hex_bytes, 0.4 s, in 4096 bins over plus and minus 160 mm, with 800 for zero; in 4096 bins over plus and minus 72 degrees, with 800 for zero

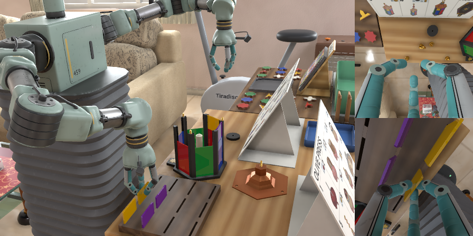R -134 602 881, 0 100 0, -93 0 38, 7, tips 0 -12 147, 9 6 147, -9 6 147. L 164 393 1389, 0 100 0, 15 0 -99, 33, tips 0 25 146, 21 -12 147, -21 -12 147. Base. Camera 1412, -2 40 92, 100 6 0

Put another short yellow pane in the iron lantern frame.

7DE7ED5E07FE801815FFF8008797C47817B17AA8917AD7B0800800800800800800C32800800800800800800800800800800800800
